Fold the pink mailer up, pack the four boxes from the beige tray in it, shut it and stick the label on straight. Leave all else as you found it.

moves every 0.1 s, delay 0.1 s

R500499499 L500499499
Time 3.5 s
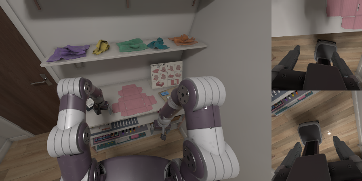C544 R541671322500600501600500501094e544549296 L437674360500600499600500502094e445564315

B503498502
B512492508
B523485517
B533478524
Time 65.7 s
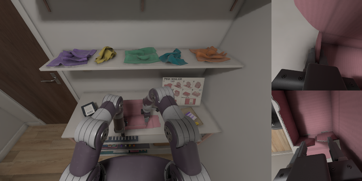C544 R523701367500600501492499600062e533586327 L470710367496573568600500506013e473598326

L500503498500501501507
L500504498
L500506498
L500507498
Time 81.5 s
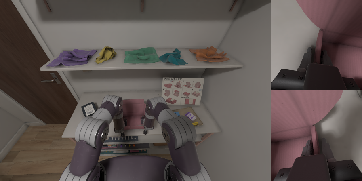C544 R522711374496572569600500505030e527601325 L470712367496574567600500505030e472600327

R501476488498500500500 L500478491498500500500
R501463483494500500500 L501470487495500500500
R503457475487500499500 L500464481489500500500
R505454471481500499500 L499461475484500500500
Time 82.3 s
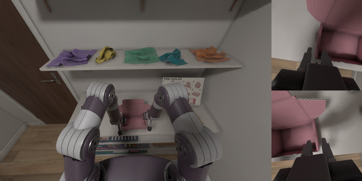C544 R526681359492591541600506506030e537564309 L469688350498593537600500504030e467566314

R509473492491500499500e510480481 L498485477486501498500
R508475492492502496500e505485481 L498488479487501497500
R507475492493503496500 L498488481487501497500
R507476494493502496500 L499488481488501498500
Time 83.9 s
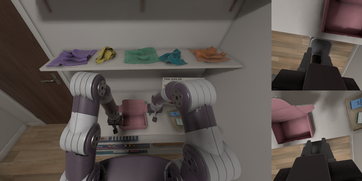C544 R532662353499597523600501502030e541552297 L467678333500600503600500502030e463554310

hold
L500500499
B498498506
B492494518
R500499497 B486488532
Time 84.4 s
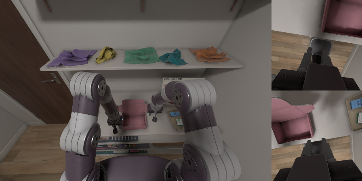C544 R532662353499597523600500501030e541552297 L467678333500600503600500502030e464554309

R501498496500500500500 B481483544
B477479555
R502500498 B473476564
B471474570
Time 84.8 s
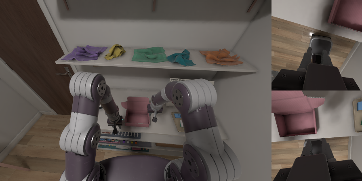C544 R532662353499597522600500501030e541552296 L468678333500600503600500502030e463554307

B470473572
B471473570
B473474566
B475477560
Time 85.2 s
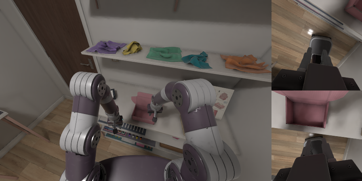C544 R532662353499597522600500501030e541552297 L468678334500600503600500502030e463554308

B479482550
B484486537
B490491524
hold
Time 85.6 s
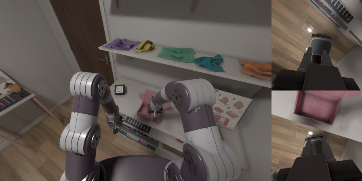C544 R532662353499597523600500501030e541552298 L467678334500600504600500502030e463554311

hold
hold
hold
hold
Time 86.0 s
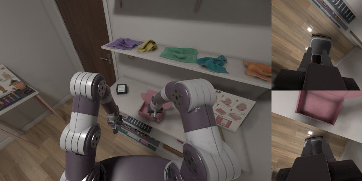C544 R532662353499597522600500501030e541552297 L467678333500600503600500502030e464554309

hold
R509501497500500500540
R519505497500500500540
R528507495500500500530
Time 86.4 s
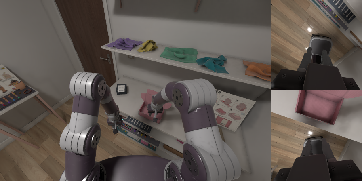C544 R534662353499597522600500501044e542552297 L467678333500600503600500502030e464554310

R537509493
R547511491501499500500
R554513489
R557514490500500498500
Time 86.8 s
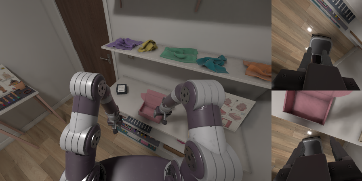C544 R550667350498597523600501502074e550553298 L467678333500600503600500502030e464554310

R558515490499501495500
R558515489499501495500
R558515489499501496500
R558515489499500497500
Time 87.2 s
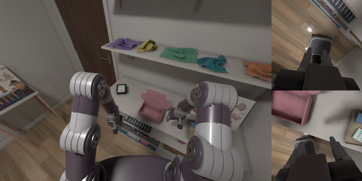C544 R578674346502598522600497502074e566559300 L467678333500600503600500502030e463554310

R558515489
R559514489501499501500
R558515489502499504500
R557515489502499503500
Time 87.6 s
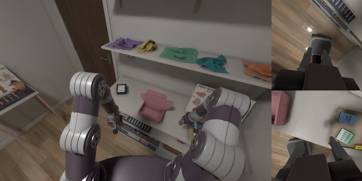C544 R600680343502598521600498503074e577566299 L467678333500600503600500502030e463554310

R557514490
R557514490501500499500
R557514490
R557514490
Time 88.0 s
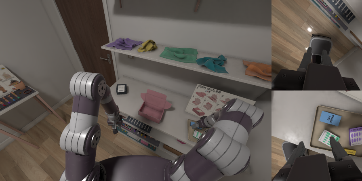C544 R629688338497597523600502505074e597580296 L467678333500600503600500502030e463554310

R557514490501500499500
R555513491
R551512491
R541510493500500498500
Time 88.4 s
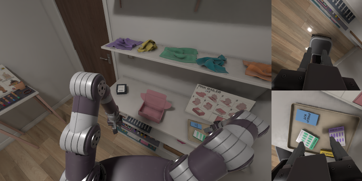C544 R650694335497597524600502505074e608591294 L467678333500600503600500502030e463554310

R531507494
R522504496
R516503497
R508501498501500499500
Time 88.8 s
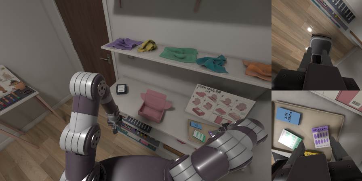C544 R666698332498597524600501505074e615604292 L467678333500600503600500502030e463554310

hold
hold
hold
hold
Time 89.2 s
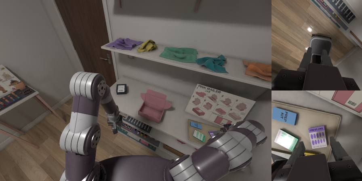C544 R667698332498597525600500505074e616605292 L467678333500600503600500502030e463554310

hold
R499498500
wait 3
R499508500 Le499503494
R500517500
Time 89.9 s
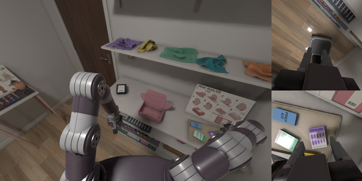C544 R667698332499597525600500505074e616606292 L467678333500600503600500502030e463555309

R500522500
R501522500
R500521500
R500516500500501499500
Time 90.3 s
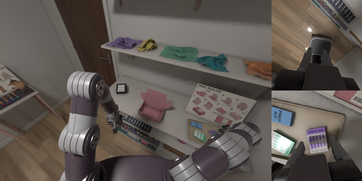C544 R668707333498597524600501505074e617614292 L467676333500600503600500502030e462553308

R498512499
R498508499
R499503499
hold
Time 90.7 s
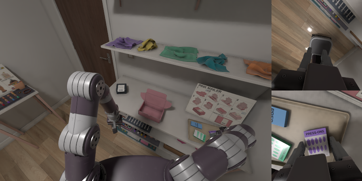C544 R668711333499597524600500505074e617617293 L467676333500600503600500502030e462553308

hold
R499499499500500500483
hold
hold
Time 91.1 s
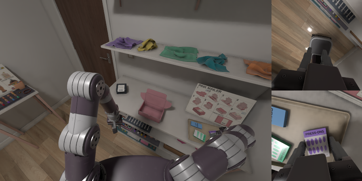C544 R668712333499597524600500505061e617617293 L467676333500600503600500502030e462553308

hold
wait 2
R499488499
R498477499
R493468500
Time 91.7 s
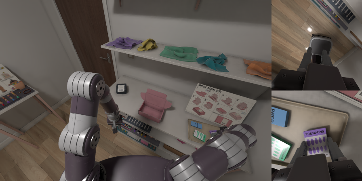C544 R668707333499597524600499504061e616613292 L467676333500600503600500502030e462553308

R484465503500501500500
R466474509499503501500
R448486513499505501500
R439493515499506501500
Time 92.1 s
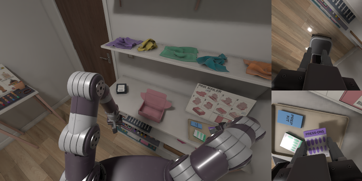C544 R657697336500597524600499501061e612599294 L467676333500600503600500502030e462553308

R437495516499506501500
R438495516500505501500
R439495515500506500500
R443496514497507497500
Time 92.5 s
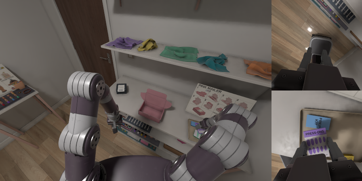C544 R628695344504597523599498490061e595584301 L467676333500600503600500502030e463553308

R447496513495507495500
R447495515497506496500
R443495518500505499500
R442495521503505502500
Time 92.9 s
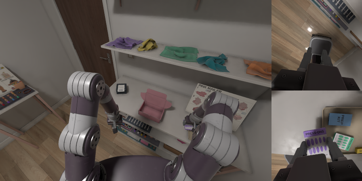C544 R604694350511598519598492480061e580577310 L467676333500600503600500502030e463553308

R443495525504505504500
R444496529503505505500
R446495533502505505500
R447495535502505504500
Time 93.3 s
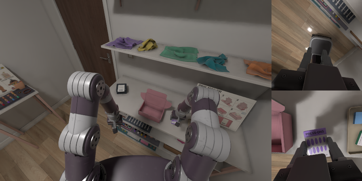C544 R580692363508597522596499473061e566576317 L467676333500600503600500502030e463553308

R447496535501506501500
R447495535500506500500
R447495535501506500500
R449495534501506500500
